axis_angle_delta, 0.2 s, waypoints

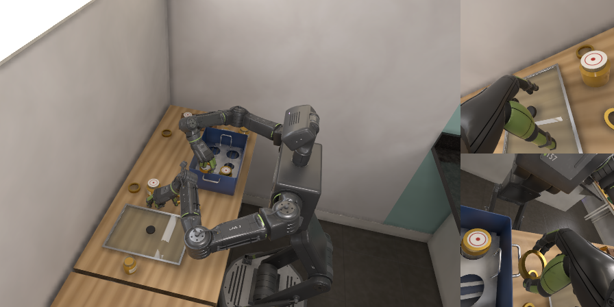R 415 -104 196, -1 0 -100, -86 51 1, 51, tips 15 12 124, 24 78 125, 6 78 125, -10 42 56, -22 42 51. L 550 104 126, 3 -7 -100, -96 -27 0, 96, tips 15 9 124, 23 -101 126, 6 -102 125, -10 -41 65, -22 -39 59. Base. Camera 166 1018 1348, 9 -73 -68, -97 -21 9

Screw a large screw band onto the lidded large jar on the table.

right position: 1.4 -1.8 1.6; rotation: -0.96 -0.28 0.06 0.4; gripper: 3.7; thumb: 0.2 3.1 -0.7; index: -0.2 -1.6 -0.3; middle: 0.0 -1.8 -0.5; ring: 0.0 0.0 0.0; little: 0.1 -0.1 0.1
left position: 1.1 -1.9 -0.9; rotation: -0.37 -0.18 0.91 16.0; gripper: 9.5; thumb: 0.0 0.0 0.0; index: 0.0 -0.2 0.0; middle: 0.0 0.0 0.0; ring: 0.0 0.0 -0.1; little: 0.0 0.0 0.0
base: 0.0 0.0 0.0
